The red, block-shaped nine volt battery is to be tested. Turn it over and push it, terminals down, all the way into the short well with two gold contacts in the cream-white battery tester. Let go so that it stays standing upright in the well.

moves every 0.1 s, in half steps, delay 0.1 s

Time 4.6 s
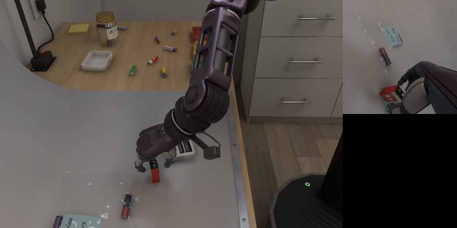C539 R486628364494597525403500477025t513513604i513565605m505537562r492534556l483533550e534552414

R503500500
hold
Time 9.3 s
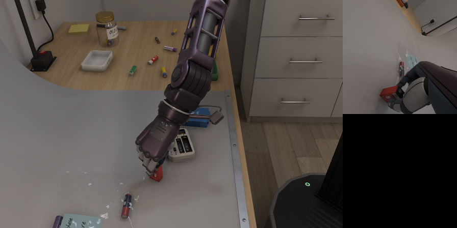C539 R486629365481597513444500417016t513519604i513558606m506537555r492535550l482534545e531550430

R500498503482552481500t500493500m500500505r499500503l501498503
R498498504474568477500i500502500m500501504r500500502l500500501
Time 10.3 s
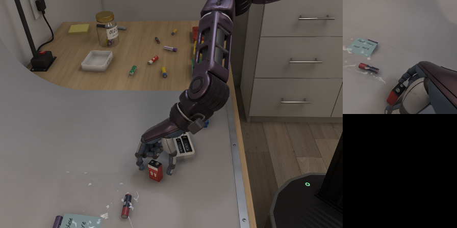C539 R486630365488592463405500530032t513509604i513570605m506536562r492534555l482532549e532561433

R507516499481540508500
R503514500489522506500
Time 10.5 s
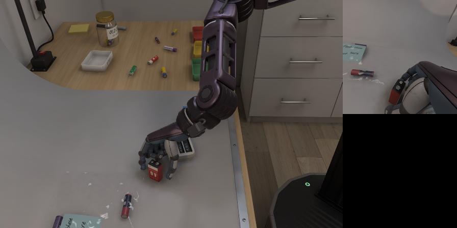C539 R487632365478588459411500546032t513509604i513570605m506536562r492534555l482533550e533564432

R503512500
R503510500498502501500
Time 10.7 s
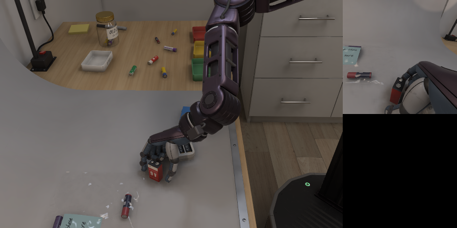C539 R486634365474587457414500552032t513509604i513570605m506536562r492534555l482533550e533567431

R503506500
hold
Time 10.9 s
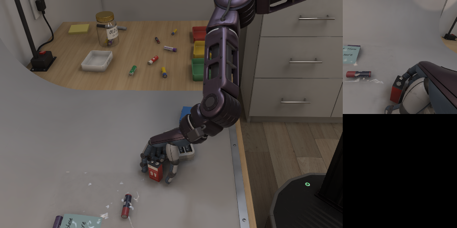C539 R487635365474586457415500552032t513509604i513570605m506536562r492534555l482533550e534567430

hold
Rt500505500i500495500
hold
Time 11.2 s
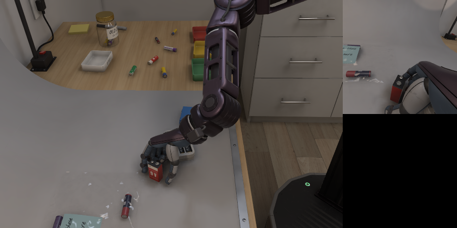C539 R487635365474586457415500552032t513509604i513570605m506536562r492534555l482533550e534568430

Rt500505500i500495500
Rt500504500i500495500
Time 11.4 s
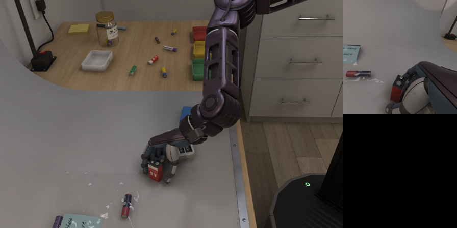C539 R487635365474586457415500552026t513512604i513566605m506536562r492534555l482533550e534568430

Rt500504500i500495500
Rt500504500i500495500
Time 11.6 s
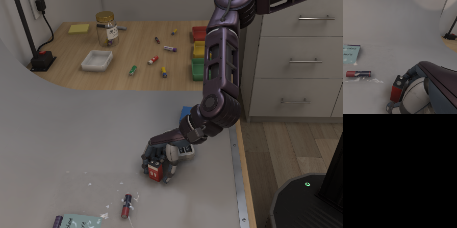C539 R487635365474586457415500552023t513514604i513563605m506536562r492534555l482533550e534568430

Rt500504500i500495500
Rt500504500i500495500
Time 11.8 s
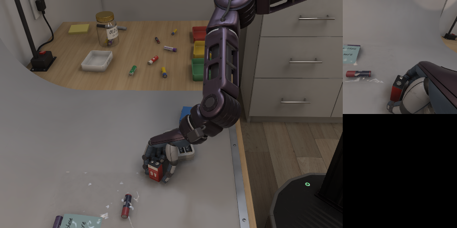C539 R487635365474586457415500552019t513517604i513560605m506536562r492534555l482533550e534568430

Rt500504500i500495500
Rt500504500i500495500
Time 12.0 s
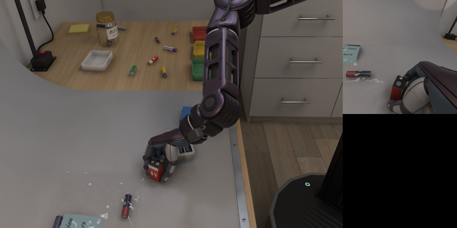C539 R486635365474586457415500552015t513519604i513557606m506536562r492534555l482533550e534568430

Rt499504500i500494500
Rt500503499i501496499m500500499l500500499
Rm500500498r500500499l500500498
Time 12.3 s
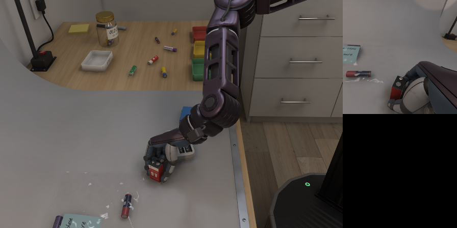C539 R487635365474586457415500552014t513520605i513556606m506536562r492534555l482533550e534568430

Rr500500498
Ri500498499m500500498l501500498
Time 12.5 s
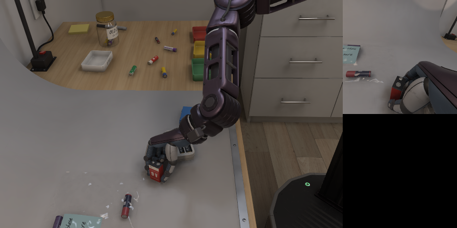C539 R487635365474586457415500552014t513520604i513555606m506537561r492534555l482533549e534568430

hold
hold
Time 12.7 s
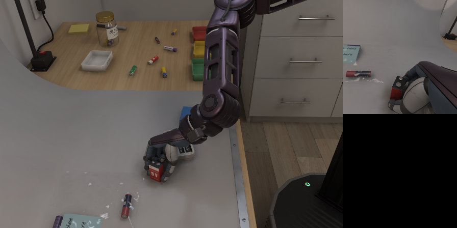C539 R486635365474587457415500552014t513520604i513555605m506537560r492534553l482533548e534568430

hold
R503486500507496497500t500502500m500500499r500500499
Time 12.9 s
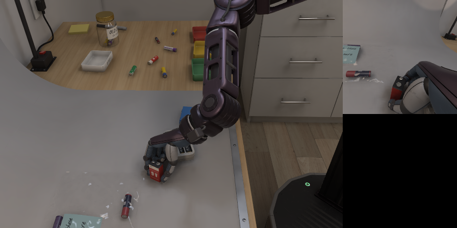C539 R487635365474586457415500552014t513520604i513556605m506537560r492534553l482533548e534568430

R503474500515490493500
R502466503524482488500t501501500i500498500
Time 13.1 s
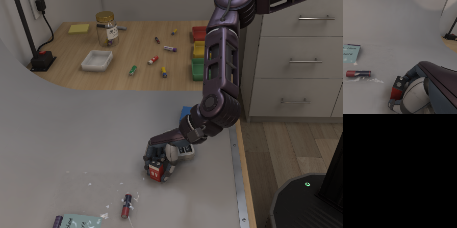C539 R487634365475587458414500551014t513520604i513556605m506537559r492534553l482533548e534567430

R501466504533474484500m500500501
R502468506543466481500i500499500r500500501l500500501
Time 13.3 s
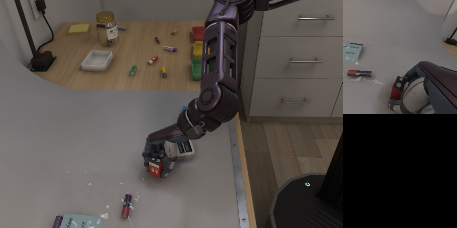C539 R487631366480591464412499547014t513519604i513556605m506537559r492534552l482533547e533564430

R505472506553460480500t500501500
R508474507560456483500
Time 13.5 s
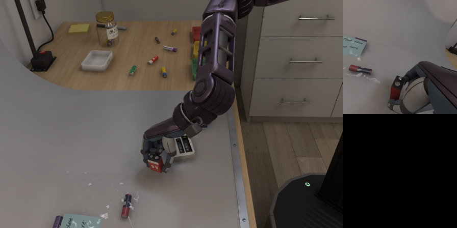C539 R487629367490596475407499537014t513519604i513556606m506536559r492534553l482533547e532560429

R511476507564452484500e501462453
R512478511567450490500t500502500i500498500e503460449
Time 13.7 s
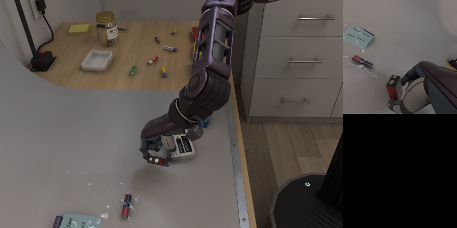C539 R488626368498600494403499522015t513519604i513556606m506537560r492534553l482533548e532557426

R514480514564450497500e505466458
R517482517559452504500e505472471
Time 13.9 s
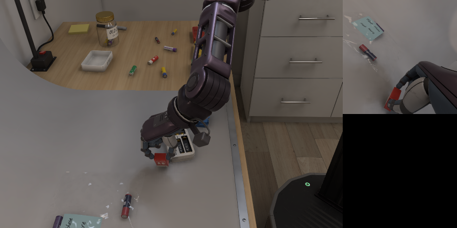C539 R489624370501599516400500505015t513519605i513556606m506537560r492534553l482533548e532553421

R518486519553454506500t499502499i500497499e503480485
R517488522542460508500t499502500
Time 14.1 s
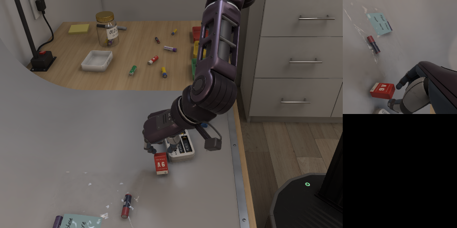C539 R490622372495593536401500488013t513520605i513555606m506537560r492534553l482533548e533550418

R517490525531466506500t499505500i500495500m499500503r500500502l500500502
R512492518514480504500t500504500
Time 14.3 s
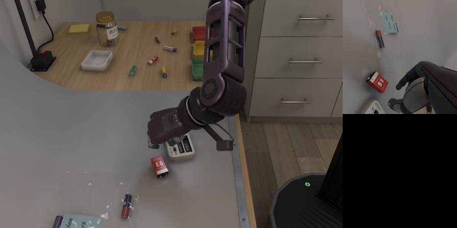C539 R491621375487586549404500474011t513521604i513553605m506537560r492534553l482533548e533548417

Rt500505500
Rt500504500i501495500
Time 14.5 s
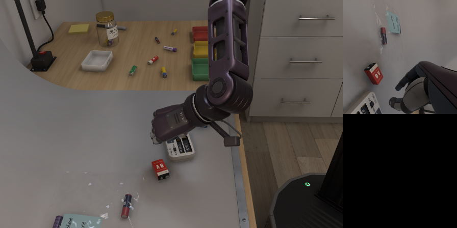C539 R492620377481583553406500466007t513524604i513551606m505536562r492534555l482533550e532547419

R502498499500500500500t500504500i501495500
Rt500504500i501494500
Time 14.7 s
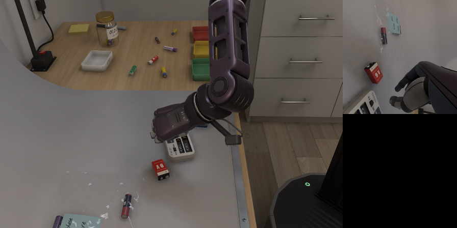C539 R492620377480583553406500465004t513527604i513549606m505536563r492534555l482533550e532547419

R503498500t500504500i501495499
Rt500504500i500496499
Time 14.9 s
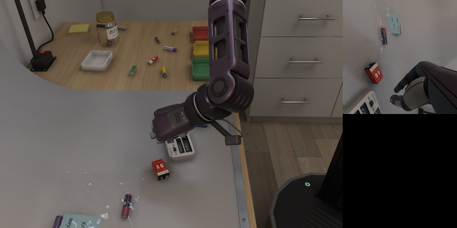C539 R492620377480583553406500465000t513529604i514546606m505536563r492534555l482533550e532547419

R503498500497500500500t500491500i499510500
R500498497490500497500t500481500i498524500
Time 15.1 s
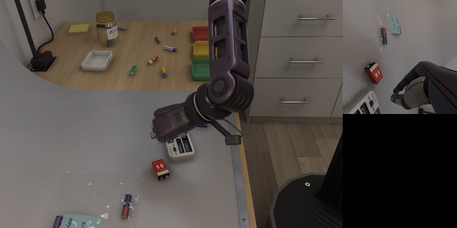C539 R492620377480583553406500465000t513531604i514542605m505537563r492534555l482533550e532547419

R499496496481500492500
R497496493468500489500
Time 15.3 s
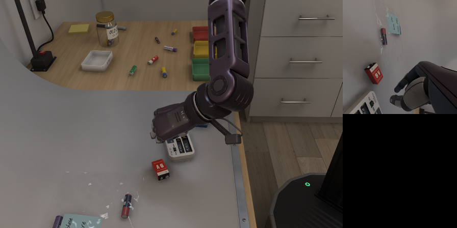C539 R492620377481584551406500465008t513524605i513551606m505537563r492534555l482533550e532547420

R495496491456500484500
R494496489447498481500
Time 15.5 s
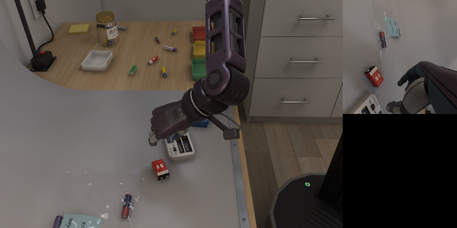C539 R492620376484589542406500465025t513514605i513565605m505537563r492534555l482533550e531546424

R494496489438498477500
R493498488434498476500
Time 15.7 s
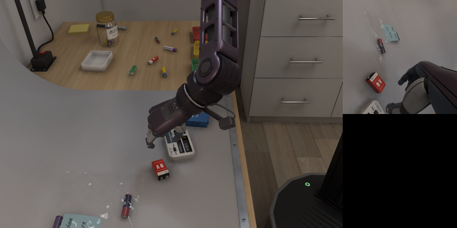C539 R491620374490596526407500465027t513512604i512566605m505537563r492534555l482533550e531547431

R493500488432500475500
R493506488432500475500
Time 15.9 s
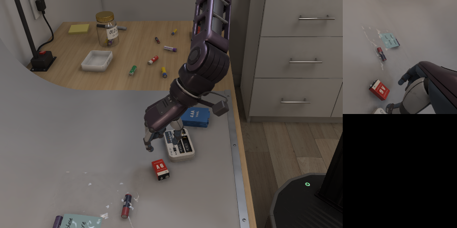C539 R491620372499600504407500464027t513512604i512566605m505537563r492534555l482533550e531548439

R494510489434498476500
R495516494440498479500
